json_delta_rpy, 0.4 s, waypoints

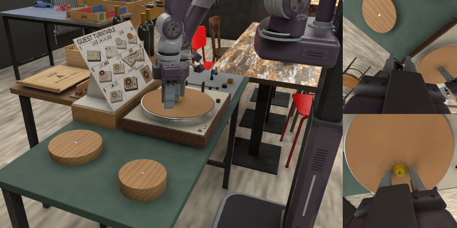R 403 150 110, 1 -1 -100, 0 -100 1, 49. L 338 421 211, 0 0 -100, 56 -83 0, 32. Base. Camera 17 1214 608, 32 -83 -46, -93 -37 2

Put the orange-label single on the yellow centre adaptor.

{"right": {"position": {"x": 15.5, "y": -61.3, "z": 28.3}, "rotation": {"roll": 1.8, "pitch": 0.1, "yaw": 0.1}}, "left": {"position": {"x": 29.2, "y": -84.7, "z": -11.9}, "rotation": {"roll": -1.7, "pitch": -0.8, "yaw": -6.4}}, "base": {"forward": 0.2, "left": 0.0, "turn_left": 0.0}}
